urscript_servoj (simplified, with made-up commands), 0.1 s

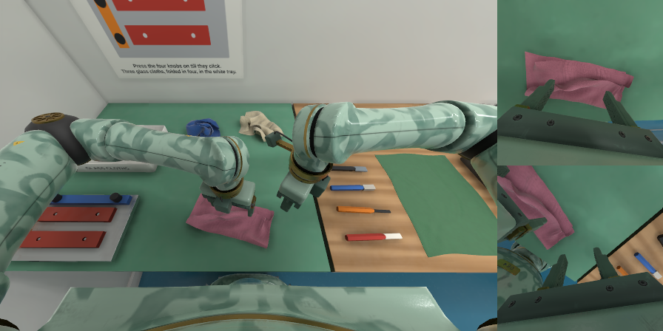R joints 91 34 -85 135 124 -116 84, 334 -103 922, 0 1 -100, 82 -57 -1, 50. L joints 86 22 -93 126 111 -111 125, 332 44 863, 0 0 -100, -27 -96 0, 92. Torso joints 268. Base. Head 0 55. Camera 167 0 1292, 57 0 -82, 0 -100 0
right: servoj([1.5969, 0.5973, -1.4800, 2.3574, 2.1581, -2.0275, 1.4651])
right: rq_move(139)
left: servoj([1.5089, 0.3795, -1.6165, 2.1995, 1.9412, -1.9448, 2.1799])
left: rq_move(42)
set_torso([0.268])
set_base([0.000, 0.000, 0.0000])
set_head([-0.0014, 0.9596])

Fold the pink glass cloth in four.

right: servoj([1.5980, 0.5973, -1.4798, 2.3577, 2.1592, -2.0276, 1.4655])
left: servoj([1.4779, 0.3837, -1.6245, 2.1971, 1.9066, -1.9444, 2.1744])
left: rq_move(49)
set_head([-0.0038, 0.9613])
